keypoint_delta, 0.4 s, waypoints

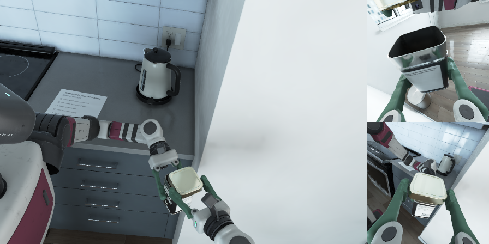R 101 646 424, -47 21 86, 88 0 48, 80. L 77 759 489, 44 31 -84, -89 0 -46, 73. Camera 1807, 9 69 72, 99 -13 0

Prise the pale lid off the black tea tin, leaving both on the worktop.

R499500501508500504492499496 L455512635543499511514499524
